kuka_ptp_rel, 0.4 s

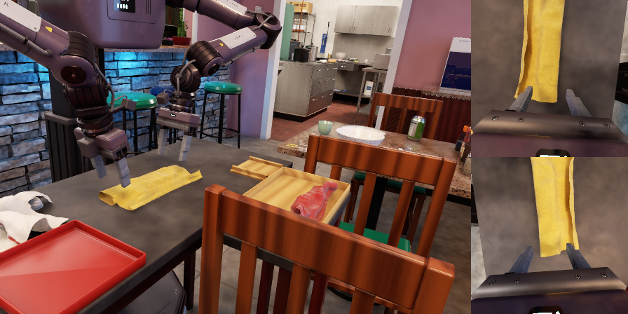R joints 73 70 -120 132 -42 -24 -134, 243 -176 60, 0 26 -96, 100 1 0, 68. L joints 68 35 -113 126 -53 -34 -101, 236 32 60, 0 -26 -97, -100 -1 0, 68. Torso joints 810. Base. Camera 832 -661 379, -46 82 -33, 85 51 8

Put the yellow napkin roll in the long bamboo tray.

R: PTP_REL {A1 -0.09, A2 -0.40, A3 0.11, A4 0.04, A5 -0.07, A6 -0.20, A7 0.42}
L: PTP_REL {A1 0.05, A2 0.40, A3 -0.09, A4 0.00, A5 0.24, A6 0.13, A7 -0.47}
